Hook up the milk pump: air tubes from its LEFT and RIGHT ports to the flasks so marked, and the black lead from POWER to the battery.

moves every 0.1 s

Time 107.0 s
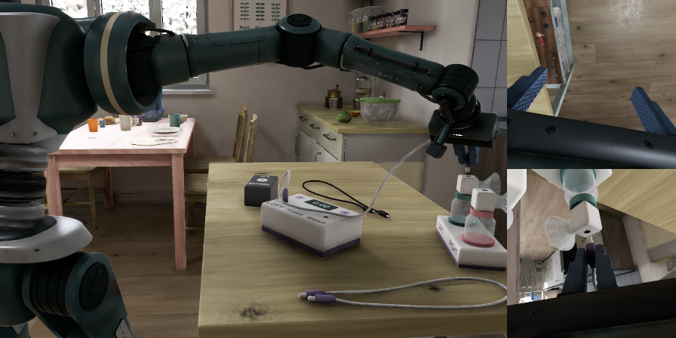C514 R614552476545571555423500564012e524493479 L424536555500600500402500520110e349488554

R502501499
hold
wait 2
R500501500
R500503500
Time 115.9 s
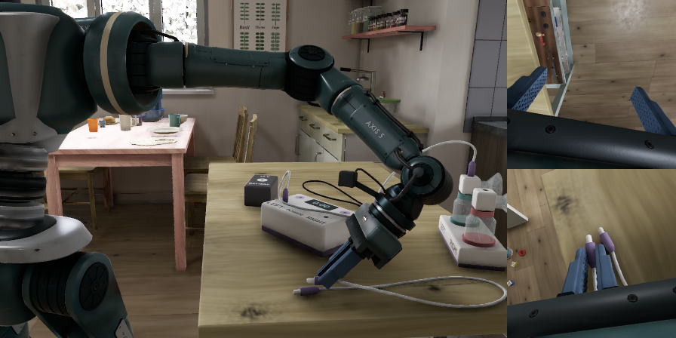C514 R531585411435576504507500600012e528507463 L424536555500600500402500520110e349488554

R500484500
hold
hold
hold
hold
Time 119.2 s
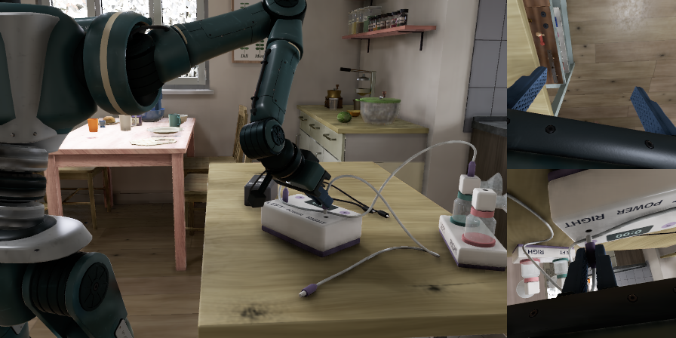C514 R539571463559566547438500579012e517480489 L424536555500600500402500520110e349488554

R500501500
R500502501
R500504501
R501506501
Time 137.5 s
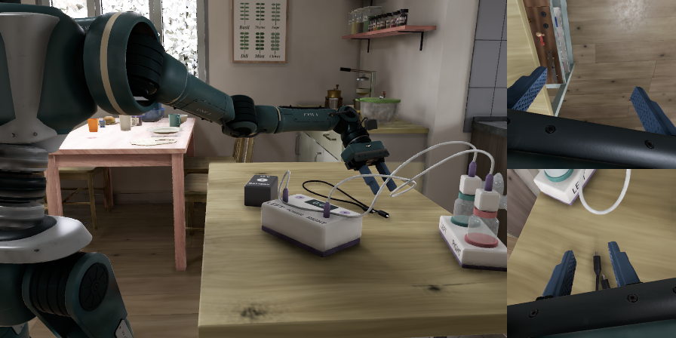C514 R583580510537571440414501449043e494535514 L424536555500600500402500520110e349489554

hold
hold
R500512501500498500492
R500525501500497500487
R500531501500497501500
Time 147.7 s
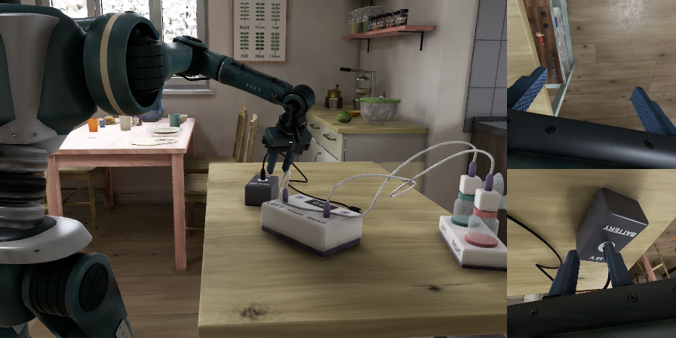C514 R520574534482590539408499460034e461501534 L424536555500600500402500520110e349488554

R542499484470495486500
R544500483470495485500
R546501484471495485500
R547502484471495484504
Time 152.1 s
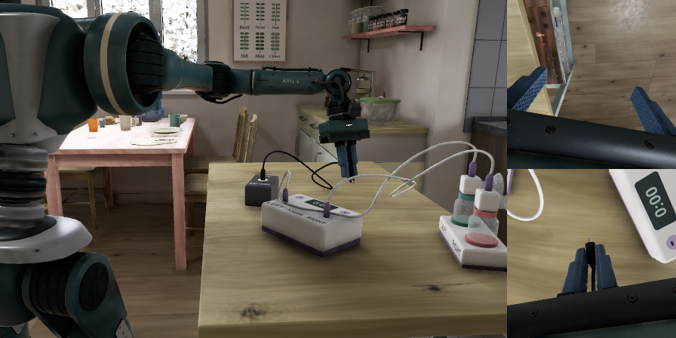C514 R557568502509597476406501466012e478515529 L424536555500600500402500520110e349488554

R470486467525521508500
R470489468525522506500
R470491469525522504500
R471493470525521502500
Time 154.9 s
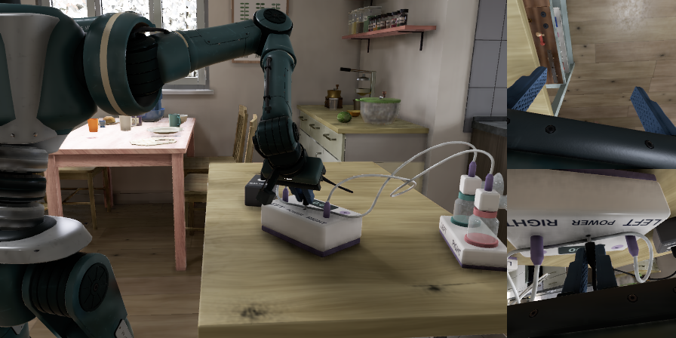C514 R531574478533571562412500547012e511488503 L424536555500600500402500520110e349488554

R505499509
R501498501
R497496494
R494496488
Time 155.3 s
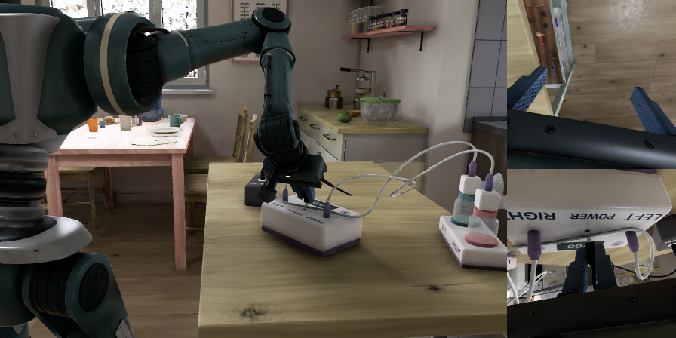C514 R532572478533571562412500547012e510487504 L424536555500600500402500520110e349488554

R493497487
R495498492
hold
hold
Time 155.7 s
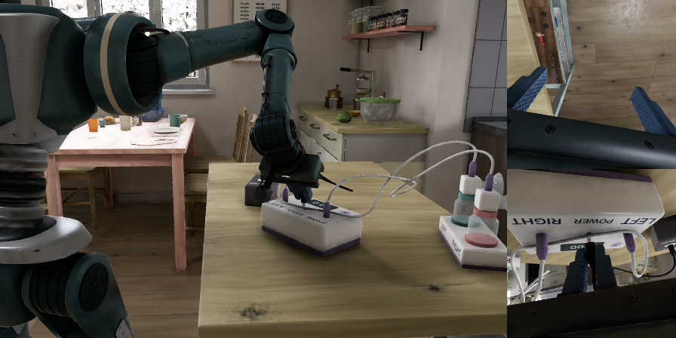C514 R530572475533571562412500547012e512489502 L424536555500600500402500520110e349488554

hold
hold
hold
hold
R502499504494500503500
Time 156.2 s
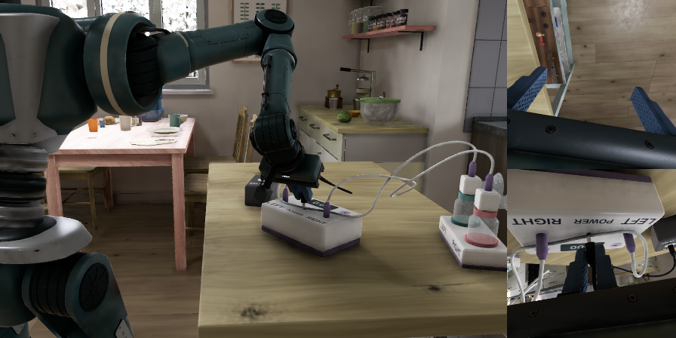C514 R530572475533571562412500547012e512489502 L424536555500600500402500520110e349488554

R505499509489500506500
R506500511486500507500
R505502509487500507500
R504504505490500505500
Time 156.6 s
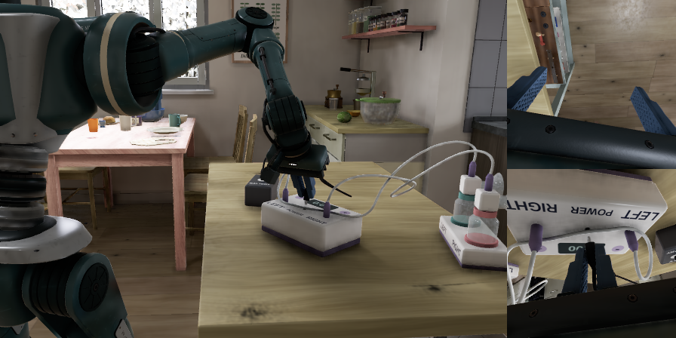C514 R532572479525584548411500546012e500486514 L424536555500600500402500520110e349488554

R502505502493500503500
R499504499
R498502497499500501500
R496501493
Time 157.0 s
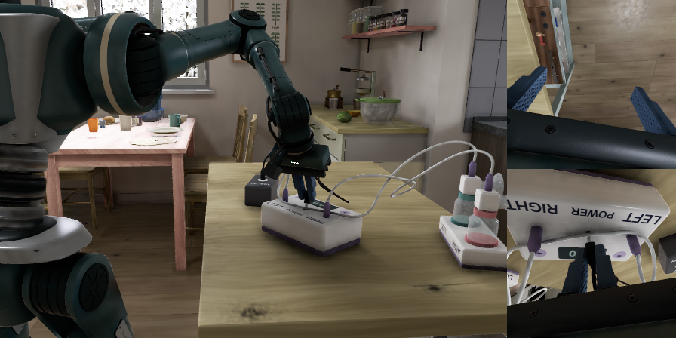C514 R532573479523587543411500546012e498487516 L424536555500600500402500520110e349488554

R494500490
R493500487
R492500486
R493500486
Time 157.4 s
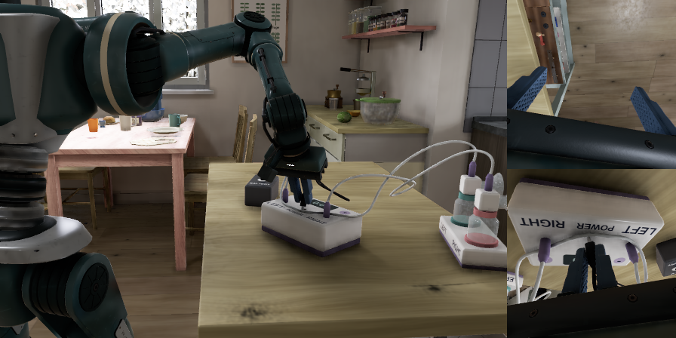C514 R530574474522588543411500546012e501489514 L424536555500600500402500520110e349488554

R493500487
R495501492502500499500
R499500499505500497500
R503498506509500496500
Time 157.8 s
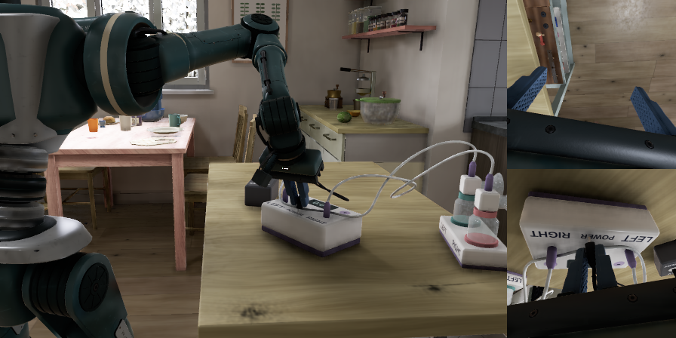C514 R527574470524586546411500546012e505490510 L424536555500600500402500520110e349488554

R506498510512500494500e514494483
R507498511514500493500e517495477
R506498510513500493500
R503499507508500495500
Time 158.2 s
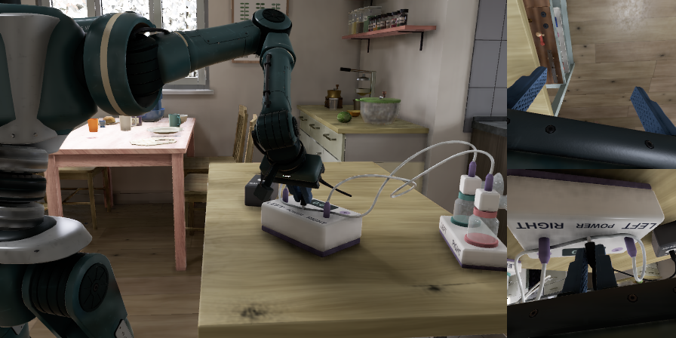C514 R530573474532573561411500547012e511488502 L424536555500600500402500520110e349488554

hold
hold
hold
hold
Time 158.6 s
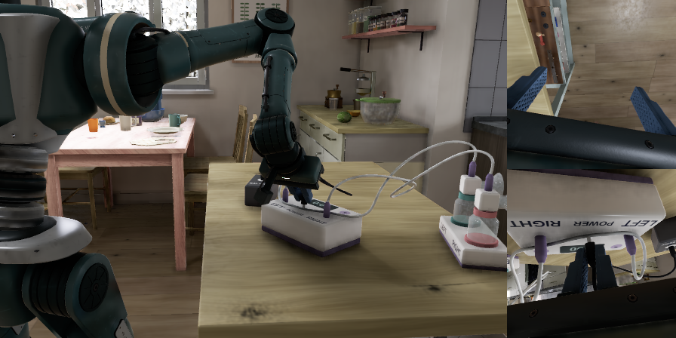C514 R530573475533571562411500547012e512488501 L424536555500600500402500520110e349488554

hold
hold
R501498498
R501496496
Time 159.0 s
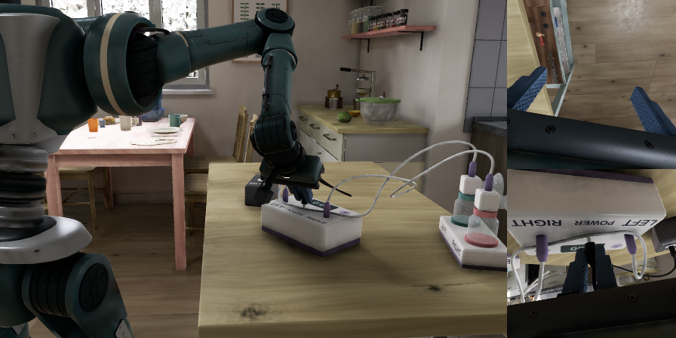C514 R530572475533571562411500547012e512488501 L424536555500600500402500520110e349488554

R500498493
R499501491
R500504492
R501506496
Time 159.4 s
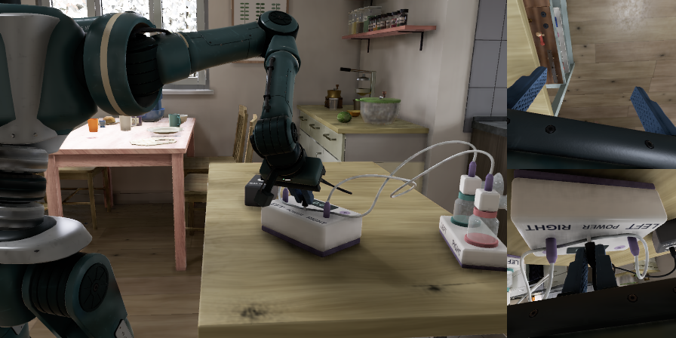C514 R530573472533571562411500547012e514490499 L424536555500600500402500520110e349488554

R502505502
R504502506
R506500511
R508500516
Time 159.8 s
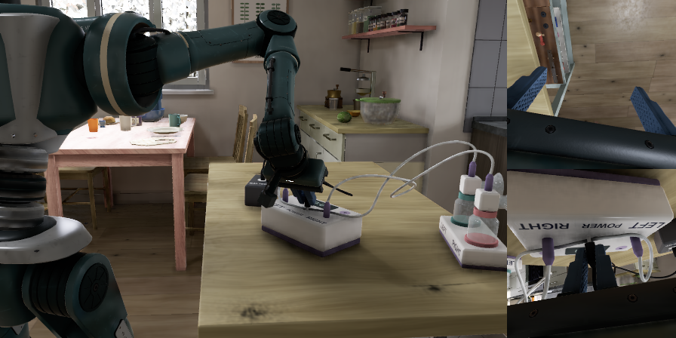C514 R532574474533571562411500546012e513489500 L424536555500600500402500520110e349488554

R509500519
R510500521
R509500521
R508500521
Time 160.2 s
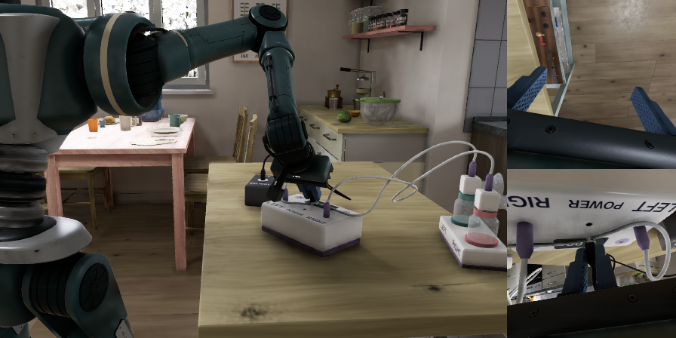C514 R536574483533571562411500546012e508486505 L424536555500600500402500520110e349488554

R507500519
R506499516
R503499509
R501500503
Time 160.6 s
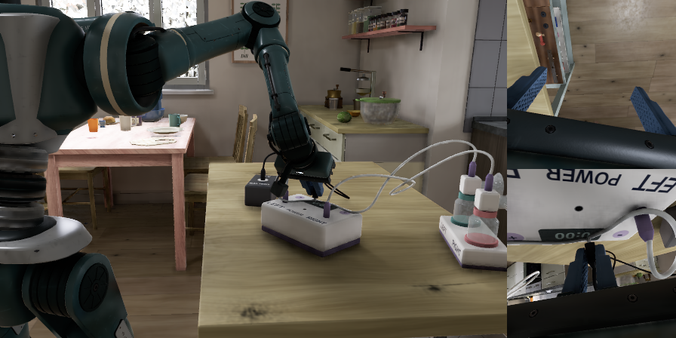C514 R538573489533571562412500547012e505484509 L424536555500600500402500520110e349488554

R500501501501500500500
hold
hold
hold
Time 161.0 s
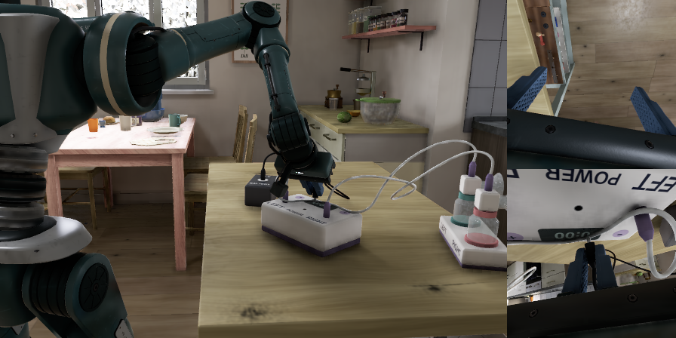C514 R538573489533571563412500547012e505484509 L424536555500600500402500520110e349488554

hold
hold
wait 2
R498499498
R495497495500500500500e502496497
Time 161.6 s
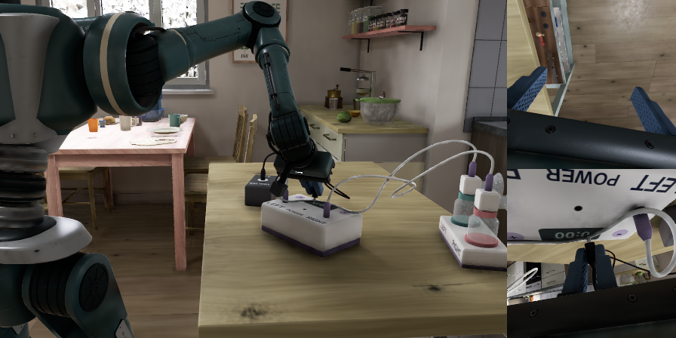C514 R538573489533571563412500547012e505484509 L424536555500600500402500520110e349488554

R492496489
R489496482
R487498476
R487500476
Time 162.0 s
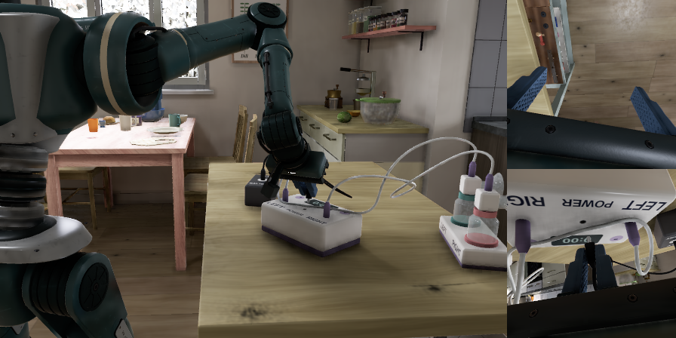C514 R533572482533571563412500547012e508485505 L424536555500600500402500520110e349488554

R488501479
R491501484
R496500492
R499500497
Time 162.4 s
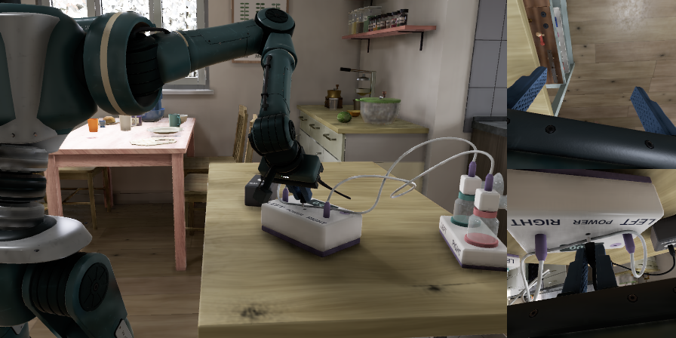C514 R530572475533571563412500547012e512488501 L424536555500600500402500520110e349488554

R500500500
hold
hold
hold
hold
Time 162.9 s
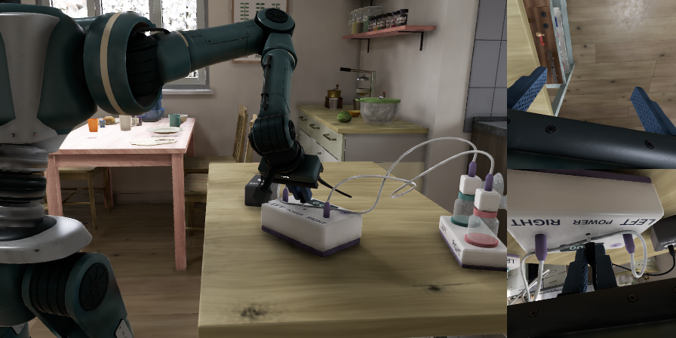C514 R530572475533571563412500547012e512488501 L424536555500600500402500520110e349488554

R500502500
R501504500
R502505501
R502505503
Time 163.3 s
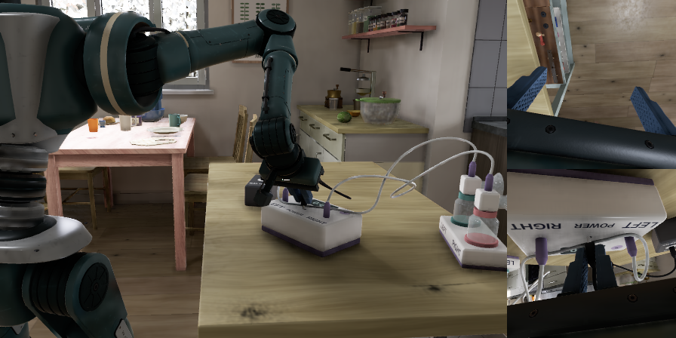C514 R530573475533571563412500547012e513489501 L424536555500600500402500520110e349488554

R502504504
R501503503
R500505502
R500507501
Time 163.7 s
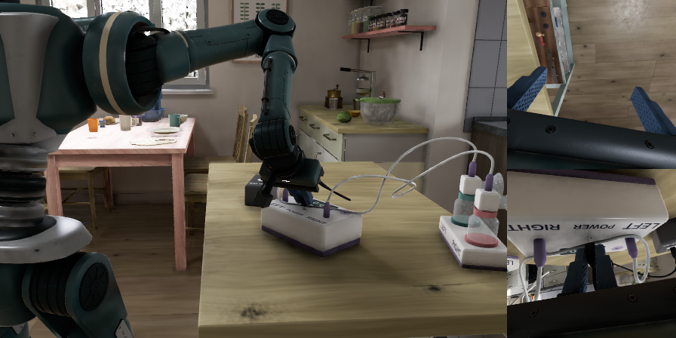C514 R530574476534570563412501547012e513489501 L424536555500600500402500520110e349488554

R500509501499500502500
R500511500497500503500
R499513500
R499514499496500503500
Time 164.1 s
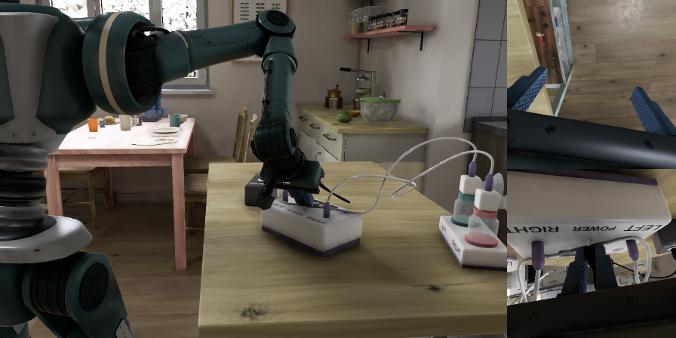C514 R531575477534570563412501547012e513489501 L424536555500600500402500520110e349488554

R499514498496500504500
R498514497
R498512497497500503500
R498512497
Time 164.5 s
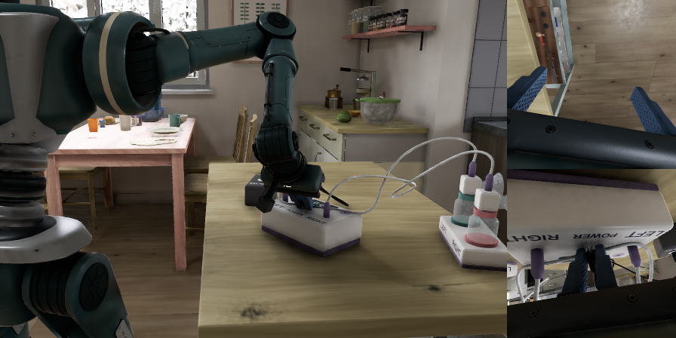C514 R531577477532571562411500546012e513490501 L424536555500600500402500520110e349488554

R498514497
R498516497
R502502500500500501500
hold
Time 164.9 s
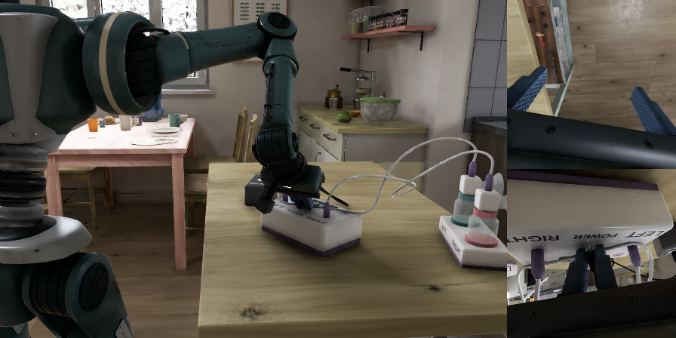C514 R531577477532571563411499546012e513490500 L424536555500600500402500520110e349488554

hold
hold
hold
hold
R500500500499500500510
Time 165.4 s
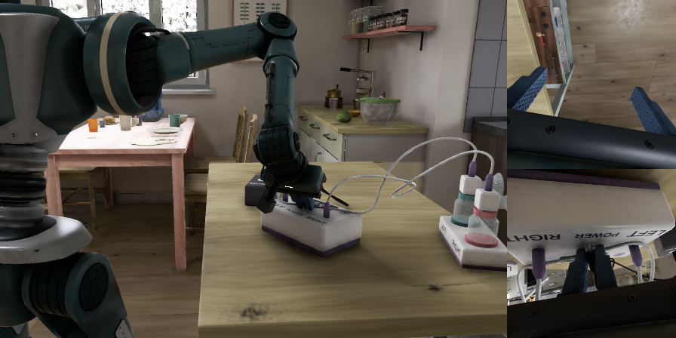C514 R531577477532571563411499546012e513490501 L424536555500600500402500520110e349488554

R500498500499500500508
R500493500
R499488500
R500485500
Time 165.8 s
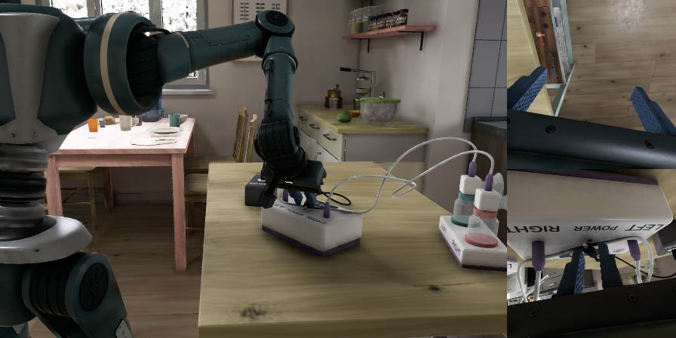C514 R531575477532571562411500546020e512489502 L424536555500600500402500520110e349488554

R500486501
R500492501
R500497500
hold
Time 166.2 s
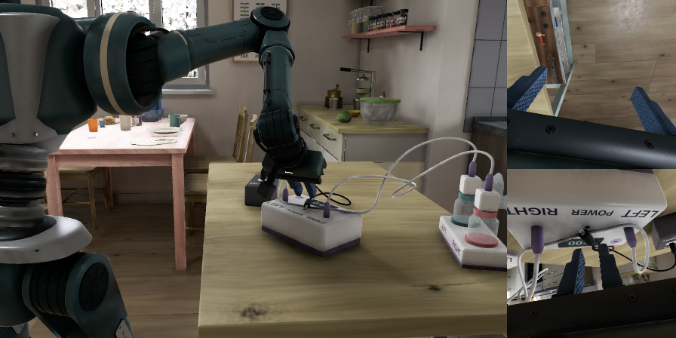C514 R531570477532572562411500546020e510487504 L424536555500600500402500520110e349488554

R500500500500500500480
hold
hold
hold
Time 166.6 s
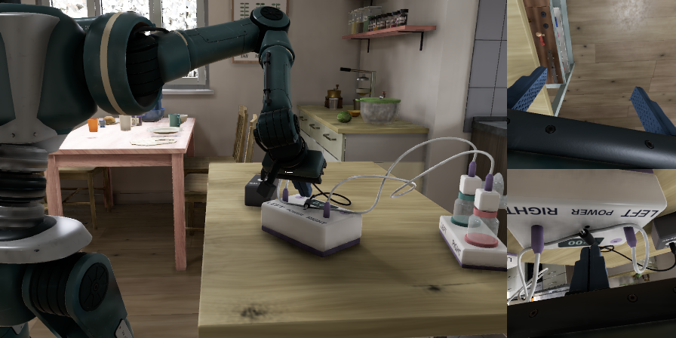C514 R531570477532572562411500546000e510487504 L424536555500600500402500520110e349488554

hold
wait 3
R500502500
R500504500500500501500
R500505500499500501500
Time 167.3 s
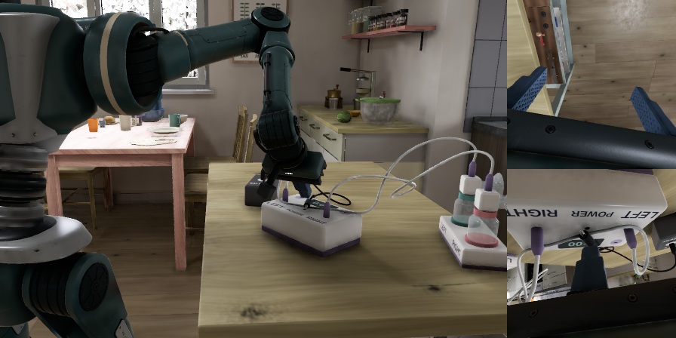C514 R531571477532572562411500546000e510487504 L424536555500600500402500520110e349488554

R500505500498500501500
R500505500
R500505500499500501500
R500506500499500502500
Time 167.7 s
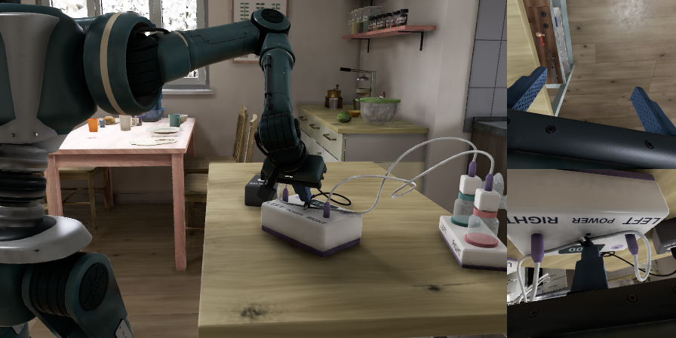C514 R531573477531573561411499546000e510488504 L424536555500600500402500520110e349488554

R500506500
R500506500499500501500
R500508501
R501510501
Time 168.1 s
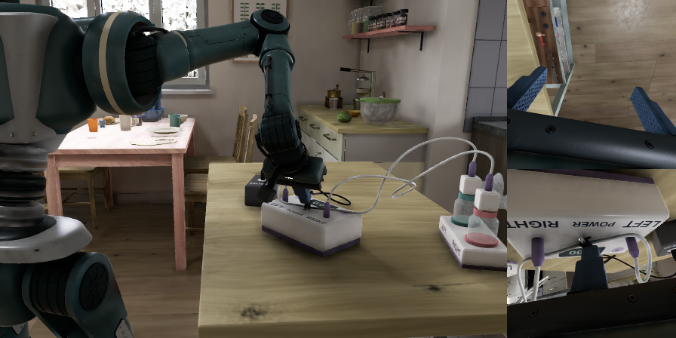C514 R531574477530574560411499546000e510489504 L424536555500600500402500520110e349488554

R501512501
R502514501
R502516501
R502519500
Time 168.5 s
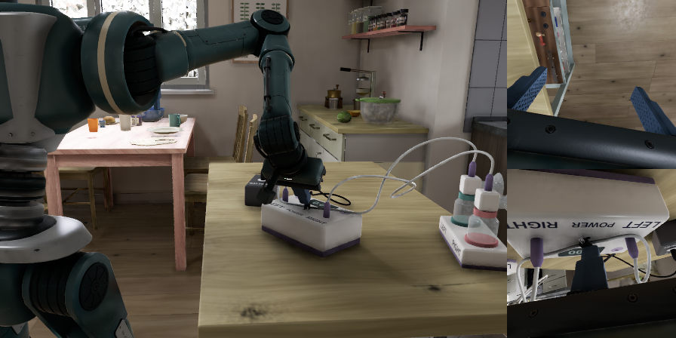C514 R531574477531573561411499546000e511489504 L423536554500600500402500520110e349488554

R502502500499500502500
hold
R503502503499500501500
hold
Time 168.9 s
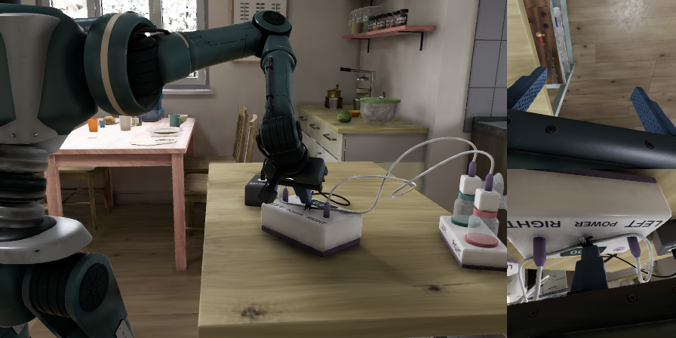C514 R531574477531573560411499546000e510489504 L424536555500600500402500520110e349488554

R500503502
hold
hold
hold
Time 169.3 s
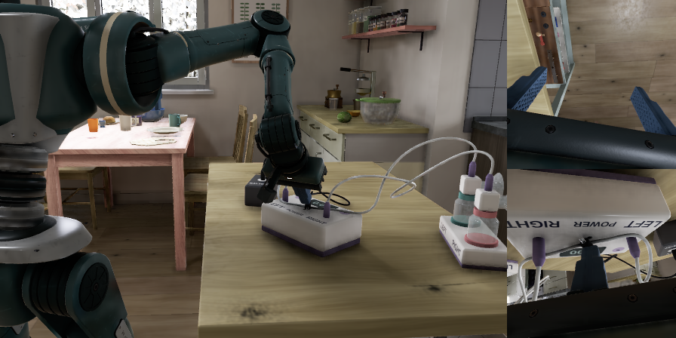C514 R531574477531574560411499546000e510489504 L424536555500600500402500520110e349488554

hold
R500501501499500501500
R500500501
R501498502
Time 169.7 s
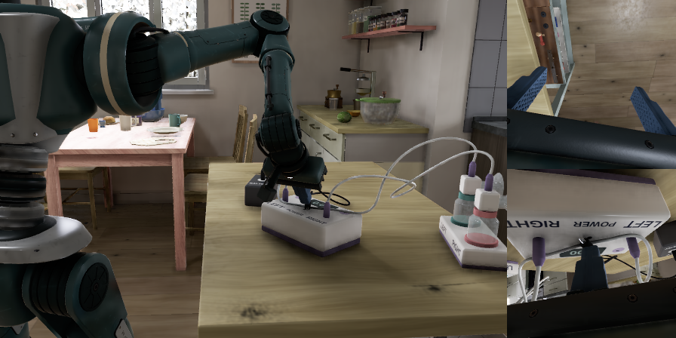C514 R531574477530575559412499547000e510489505 L424536555500600500402500520110e349488554

R500496501
R500494500
R500493500
R500492500
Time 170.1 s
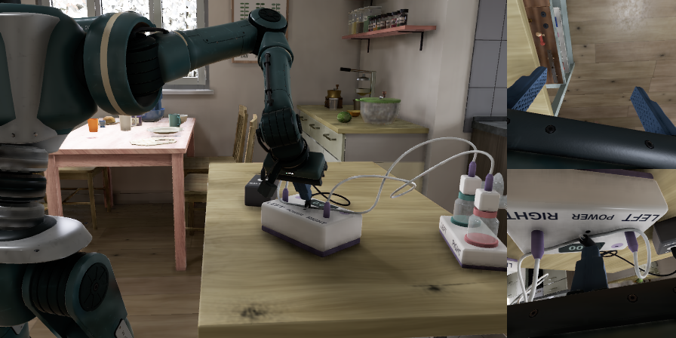C514 R531572477530575559411499547000e508487506 L424536555500600500402500520110e349488554

R500492500
R500494500
hold
hold
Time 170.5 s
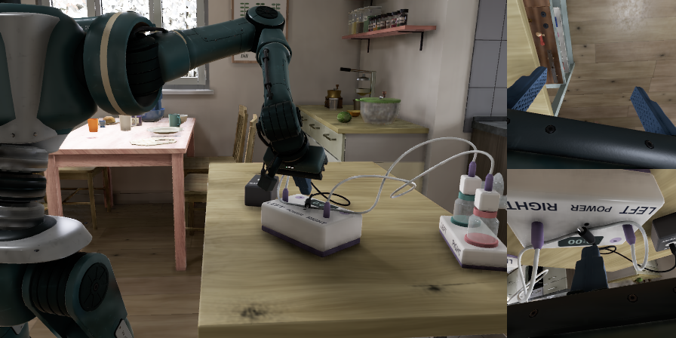C514 R531569477530575559411499546000e507486507 L424536555500600500402500520110e349488554

hold
R501499500494499503510
R501499500487497507509
R501498501479494510500
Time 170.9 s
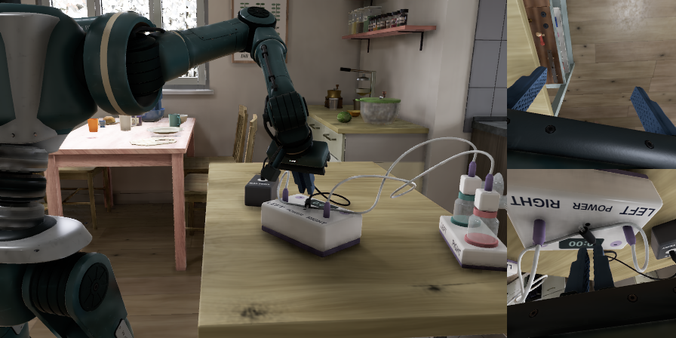C514 R531569477523583550410498544008e503486511 L424536555500600500402500520110e349488554

R501497501474493512505
R501497501472493512500
R501498500471493512505
R501500500470493511500
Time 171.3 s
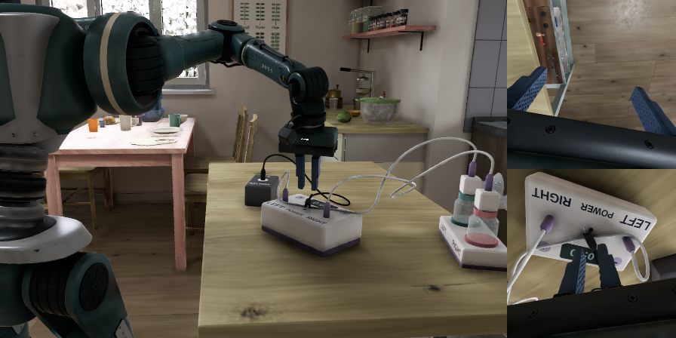C514 R532568477503599512406498534018e486492525 L424536555500600500402500520110e349488554

R502501501469493510504
R502501501469493509500
R501502501470493509505
R501503501471494508500
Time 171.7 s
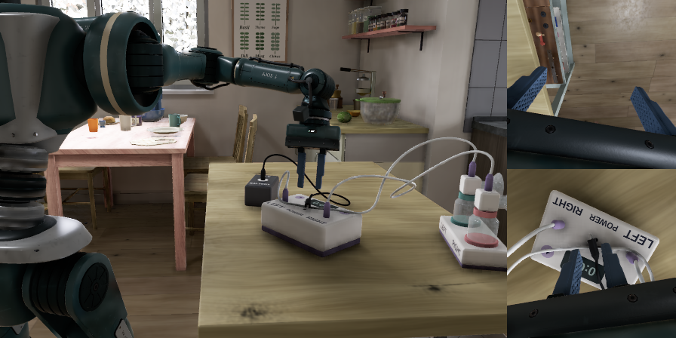C514 R532569478491594467403499524027e473506532 L424536555500600500402500520110e349488554

R501503501473494507500
R500502500479495505500
R500502500485497503500
hold
